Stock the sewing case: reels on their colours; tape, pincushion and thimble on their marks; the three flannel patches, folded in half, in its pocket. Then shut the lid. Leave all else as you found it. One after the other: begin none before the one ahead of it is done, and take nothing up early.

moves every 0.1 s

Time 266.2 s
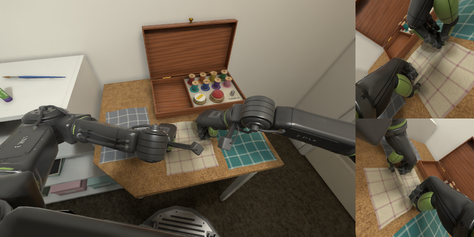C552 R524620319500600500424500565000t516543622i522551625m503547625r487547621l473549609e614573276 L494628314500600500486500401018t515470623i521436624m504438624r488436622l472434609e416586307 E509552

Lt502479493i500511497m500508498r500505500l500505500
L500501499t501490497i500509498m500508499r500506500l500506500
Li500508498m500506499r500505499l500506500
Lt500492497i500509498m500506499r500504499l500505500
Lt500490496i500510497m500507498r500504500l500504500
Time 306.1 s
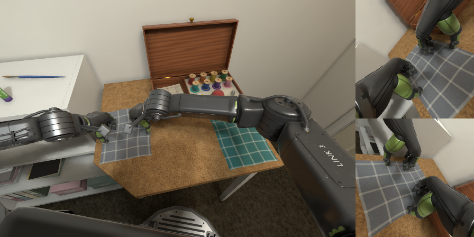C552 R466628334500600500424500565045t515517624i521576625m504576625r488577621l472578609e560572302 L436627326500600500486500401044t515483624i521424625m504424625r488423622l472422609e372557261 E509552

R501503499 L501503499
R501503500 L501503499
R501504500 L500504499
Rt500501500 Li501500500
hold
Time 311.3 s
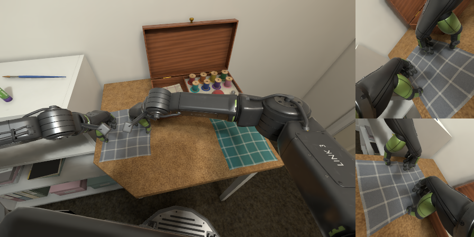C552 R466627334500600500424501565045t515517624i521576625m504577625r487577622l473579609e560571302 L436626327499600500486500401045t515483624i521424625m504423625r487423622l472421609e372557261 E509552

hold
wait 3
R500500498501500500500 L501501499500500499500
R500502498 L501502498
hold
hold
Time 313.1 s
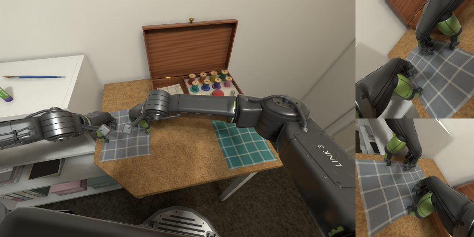C552 R465628334500600501424500565045t515517624i521576625m504577625r487577622l473579609e559572303 L436628327500600500486500401044t515483624i521424625m504424625r488423622l472421609e371557262 E509552

L501503499
hold
Lt500499501
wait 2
Rt500506500i500495500m500495500r500494500l500495500 Lt501494500i500504500m500505500r500505500l500506500
hold
Ri500495500m500495500r500494500l500495500 L500503500i500505500r500505500l500506500
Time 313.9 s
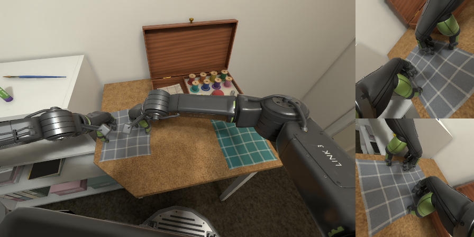C552 R465628334501600500424500565040t514518625i521573625m504573625r487572622l473575609e559571303 L436628327500600500486500401040t514482625i521427625m504427625r488427622l472426609e371557262 E509552

Rt501507499i500495500m500495500r500494500l500495500 Lt501494499i500505500m500505500r500505500l500506500
Rt501502499i500495500m500495500r500494500l500495500 Li500505500m500505500r500505500l500505500
Ri500494500m500495500r500494500l500495500 Lt501498500i500505500m500505500r500505500l500505500
R502504500i500494500m500495500r500494500l500495500 Li500505500m500505500r500505500l500505500
Rt501501500i500493500m500495500r500494500l500495500 Li500506500m500505500r500505500l500505500
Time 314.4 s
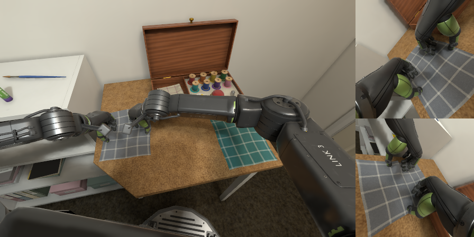C552 R465628334500600501424499564034t515519624i521570626m504565625r487563622l473567609e559572303 L436627327501600500486500401034t514481625i521430626m504434625r488435622l472435609e372557262 E509552

Ri500498499m500495500r500494500l500495500 Li500507500m500505500r500505500l500505500
Rm500495500r500494500l500495500 Li500508499m500505500r500505500l501505500
Rm500495500r500494500l500495500 Li500502499m500505500r500505500l501505500
Rm500495500r500494500l500495500 L500504497m500505500r500505500l500505500
R502504499i500499500m500494500r500494499l500495500 Lm500505500r500505500l500505500
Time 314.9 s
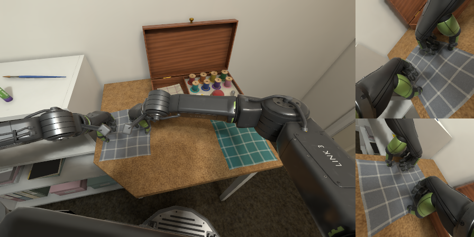C552 R465628334500600501424499564030t515519624i521569625m504560626r487553622l472559609e560572303 L436627327501600500486500401028t515481625i521433626m504442626r488442622l472442609e372557262 E509552

R502505499t500507500i500498500m500497499r500505499l500501500 Lm500505500r500505500l500505500
Rt501521496i499491498m501494497r500506500l500502500 Lm500506500r500505500l500505500
Rt503533491i499484496m501491496r500505500l500502500 Lt501489498i499504499m500502499r500499500l500497500
R502504500t504536488i499484495m501491496r500500501l500499500 Lt502476494i499511497m500505497r500498500l500496500
Rt503526490i500489497m500493498r500497500l500497500 Lt503467489i499516495m500509495r500498500
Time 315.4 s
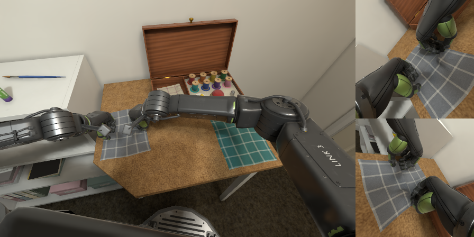C552 R465629334500600500424500564000t517543619i520557623m505552623r487557622l472559609e559572302 L436628327500600501485501401008t516465622i521440623m504445624r487445622l472443609e371557261 E509552

Ri500490497m500493498r500495500l500495500 Lt503471489i500514495l500499500
R501502499m500493498 L500503498t502483493i500509497m500508497r500502500l500502500
R501503499t501516493i499489496m500492497r500496500l501496500 Li500510497m501506498r500503500l500503500
Rt501517493i499488496m500491497r500497500l501497500 Lt501485494i499512497m501506499r500503500l500504500
Rt502518492r500497500l500497500 Lt501484493i499513496m501507498r500503500
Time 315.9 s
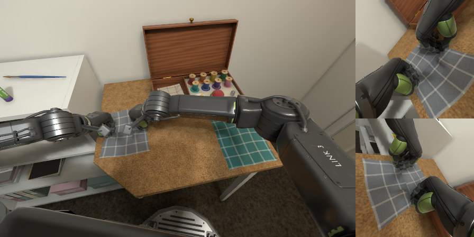C552 R465629334500600501424499564000t516543620i520556624m503549624r487551622l473553609e560572303 L436628327501600501486501401000t517457620i521443624m505451623r487448622l472446609e372557262 E509552

Ri500487496m501491497 Lt501482492i499513495r500503500l500503500
Rt502520491i500486495m502490496r500497500l500497500 Li499514495m500508497r500503500l501503500
Lt502481491
R503503499t502521490i500485494m502490496r500498500l500498500 L501502499r500502500
R502501499499501500500t502521490 L501500498t502479490i500515494m500508496l500501500
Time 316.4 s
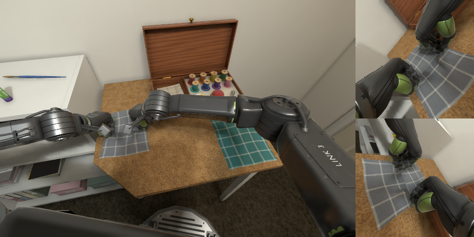C552 R465628334500600501423499564000t517543621i521556625m506548625r487548622l472550609e560572303 L436628327501600500486501401000t517457621i520444624m504452624r487451622l473449609e371557262 E509552

R502497499 L501497499m500508496r500502500l500501500
R501493498 L501492499i499516494m501508496l500502500
R501488499t501522490m497490495 L502487499t502479490m502507497
R501485499 L502485499i498517493m502507497
R502484499t501522489i498485493 L502485499m500508496
